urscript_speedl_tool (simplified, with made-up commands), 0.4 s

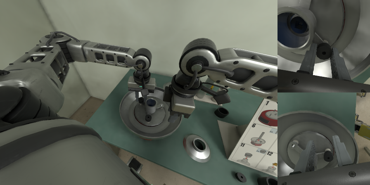R 119 291 181, 0 100 0, -23 0 -97, 34. L 12 355 307, 0 100 1, -99 0 13, 26. Base. Head 35 45. Camera 490, 0 71 71, 100 0 0

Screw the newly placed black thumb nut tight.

right: speedl(in_tool([0.000, 0.000, 0.000, 0.00, 0.00, 0.00]), a=5)
right: rq_move(176)
left: speedl(in_tool([0.000, -0.001, -0.001, 0.00, -0.02, 2.16]), a=5)
left: rq_move(255)
set_base([0.000, 0.000, 0.000])
set_head([0.00, 0.00])
